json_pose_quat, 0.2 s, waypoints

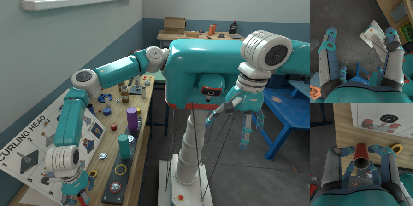R 501 -501 57, 0 0 -100, -80 60 0, 44, tips 0 -29 123, 29 0 123, 0 29 123, -29 0 123. L 418 -22 355, 0 0 -100, 0 -100 0, 126, tips 0 73 123, 73 0 123, 0 -73 123, -73 0 123. Base. Camera 768 -230 663, -82 -4 -57, -6 100 2
{"right": {"position": [0.501, -0.501, 0.057], "rotation": [0.001, -0.449, 0.893, 0.002], "gripper": 0.044, "thumb": [0.000, -0.029, 0.123], "index": [0.029, 0.000, 0.123], "middle": [0.000, 0.029, 0.123], "ring": [-0.029, 0.000, 0.123]}, "left": {"position": [0.418, -0.022, 0.355], "rotation": [0.000, -1.000, 0.000, 0.001], "gripper": 0.126, "thumb": [0.000, 0.073, 0.123], "index": [0.073, 0.000, 0.123], "middle": [0.000, -0.073, 0.123], "ring": [-0.073, 0.000, 0.123]}, "base": [0.000, 0.000, 0.000]}

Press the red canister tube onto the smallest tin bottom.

{"right": {"gripper": 0.021, "thumb": [0.000, -0.017, 0.123], "index": [0.019, 0.000, 0.123], "middle": [0.000, 0.017, 0.123], "ring": [-0.018, 0.000, 0.123]}}
